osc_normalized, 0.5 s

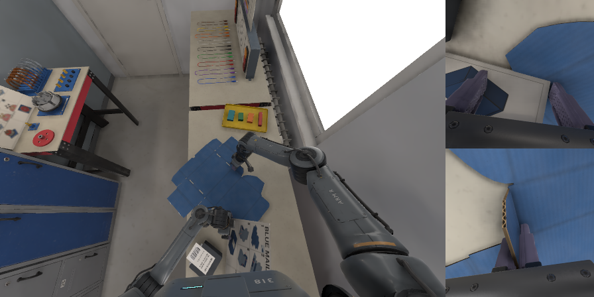R 461 -99 19, -18 20 -96, -62 74 27, 6. L 139 -33 37, -25 -22 -94, 96 -19 -21, 94. Base. Head -4 67. Camera 218 -4 924, 39 -3 -92, -7 -100 0

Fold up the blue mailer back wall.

[0.000, -0.191, -0.001, 0.007, 0.002, 0.020, 1.00, -0.013, -0.236, -0.001, 0.002, 0.001, 0.024, -0.99, 0.000, 0.000, 0.000, 0.000, 0.000]
